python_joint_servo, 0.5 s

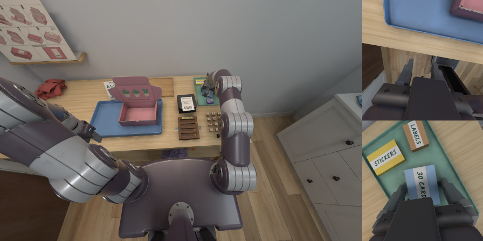R joints 4 61 11 55 -13 30 26, 683 -259 821, 38 -14 -91, -35 -94 0, 94. L joints 48 2 24 115 0 38 -48, 268 419 939, 1 1 -100, 0 -100 -1, 47. Torso joints 643. Base. Camera 11 -3 1503, 52 -3 -85, -6 -100 0
right.servo_j([0.074, 1.058, 0.192, 0.966, -0.218, 0.527, 0.448])
right.gripper.move(0.094)
left.servo_j([0.837, 0.040, 0.416, 2.007, 0.001, 0.659, -0.840])
left.gripper.move(0.047)
torso.move(0.643)
base.move(0.000, 0.000, 0.000)

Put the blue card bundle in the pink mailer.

right.servo_j([0.075, 1.056, 0.196, 0.970, -0.219, 0.518, 0.448])
right.gripper.move(0.086)
left.servo_j([0.836, 0.041, 0.416, 2.006, 0.000, 0.659, -0.838])
